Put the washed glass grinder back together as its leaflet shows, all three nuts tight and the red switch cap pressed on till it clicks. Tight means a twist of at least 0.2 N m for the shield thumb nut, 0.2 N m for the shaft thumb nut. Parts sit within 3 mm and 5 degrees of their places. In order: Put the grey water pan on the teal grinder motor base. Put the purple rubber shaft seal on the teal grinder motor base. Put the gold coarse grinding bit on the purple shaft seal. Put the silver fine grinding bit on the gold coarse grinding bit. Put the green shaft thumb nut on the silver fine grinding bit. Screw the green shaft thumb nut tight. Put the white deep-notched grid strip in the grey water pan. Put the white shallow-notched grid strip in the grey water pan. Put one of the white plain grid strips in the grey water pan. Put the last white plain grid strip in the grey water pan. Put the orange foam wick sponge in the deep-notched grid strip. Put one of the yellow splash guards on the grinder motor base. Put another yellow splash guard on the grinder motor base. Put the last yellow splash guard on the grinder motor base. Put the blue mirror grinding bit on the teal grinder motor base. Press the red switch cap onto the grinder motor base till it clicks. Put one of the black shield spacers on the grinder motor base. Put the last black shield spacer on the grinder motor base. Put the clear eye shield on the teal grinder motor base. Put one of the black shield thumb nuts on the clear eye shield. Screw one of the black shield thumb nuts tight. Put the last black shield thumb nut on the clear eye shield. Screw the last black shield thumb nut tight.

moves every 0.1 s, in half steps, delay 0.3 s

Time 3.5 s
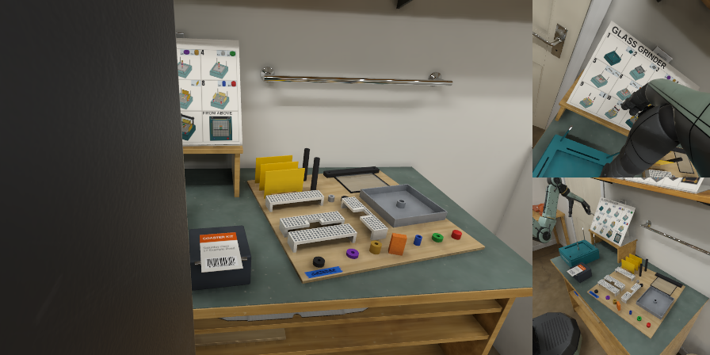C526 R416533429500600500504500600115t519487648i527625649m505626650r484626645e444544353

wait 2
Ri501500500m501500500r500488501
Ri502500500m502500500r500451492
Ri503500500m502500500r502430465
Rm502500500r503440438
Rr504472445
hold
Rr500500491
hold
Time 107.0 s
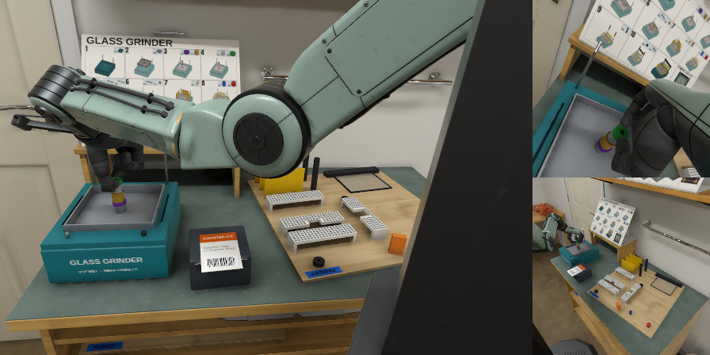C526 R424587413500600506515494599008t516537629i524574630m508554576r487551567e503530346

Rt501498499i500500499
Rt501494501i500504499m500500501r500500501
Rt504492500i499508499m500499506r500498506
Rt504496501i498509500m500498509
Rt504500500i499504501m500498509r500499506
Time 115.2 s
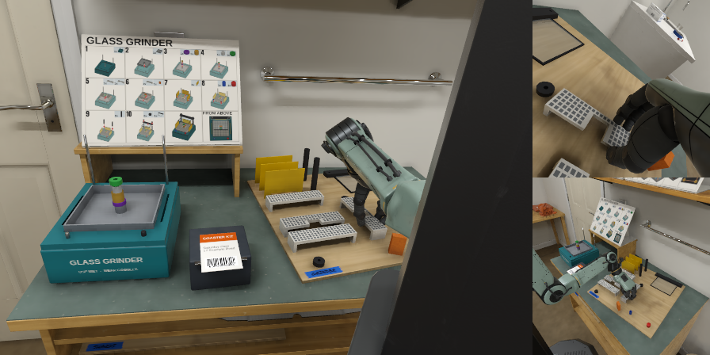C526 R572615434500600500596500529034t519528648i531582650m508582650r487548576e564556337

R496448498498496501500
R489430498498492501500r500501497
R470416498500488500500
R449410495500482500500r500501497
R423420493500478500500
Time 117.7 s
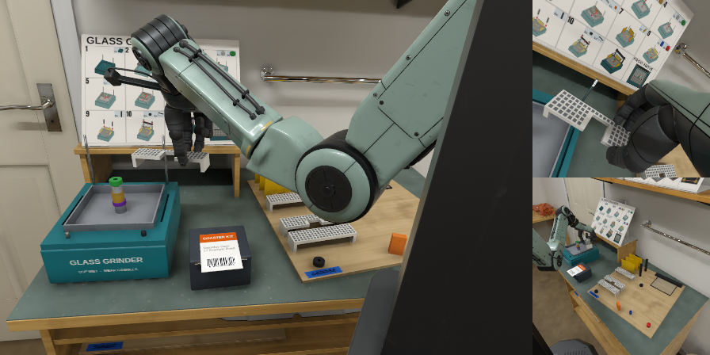C526 R453570422501600501510499600034t519528649i531581650m508582649r487552567e521542348

R453572495501486504500
R479568497501494504500
R494552499
R502532499
R502514499
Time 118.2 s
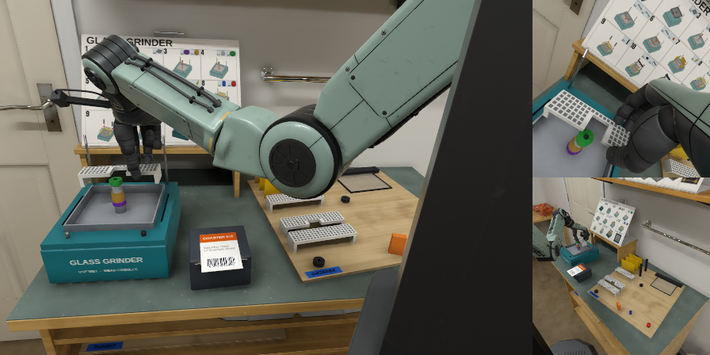C526 R432583420501600501489499599034t519528649i531581650m508582649r487552567e515538348

hold
hold
hold
R502500499499500503500
R503502501497500507500
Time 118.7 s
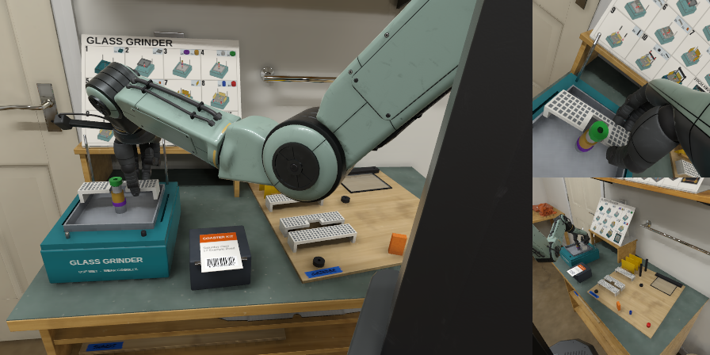C526 R432588420500600501489499599034t519528649i531581650m508582649r487552567e515538348

R503506501
R503508501
R500510500
R500512500
R500510500
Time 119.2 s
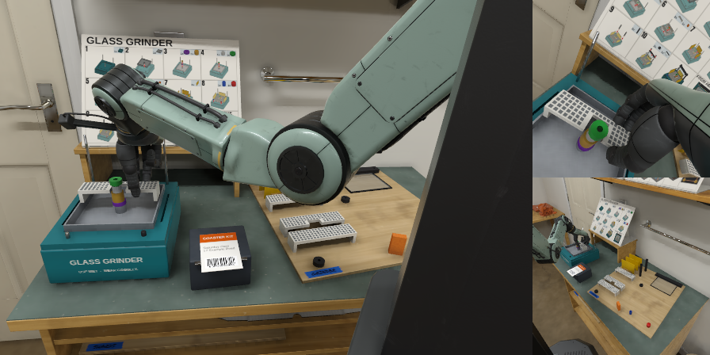C526 R432589419497600500489500599034t519528649i531581650m508582649r487552567e517539348

R501510502
R501510502
R500510500
R500510500
R502510499
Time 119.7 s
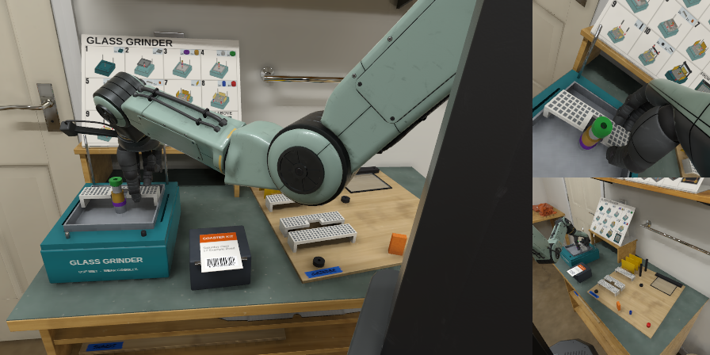C526 R432593420497600500489500599034t519528649i531581650m508582649r487552567e517539348

R502508499t503519496i498488497m500492498
hold
hold
Rt502513498i499492498m500495499
Rt500503500i500498500m500499500
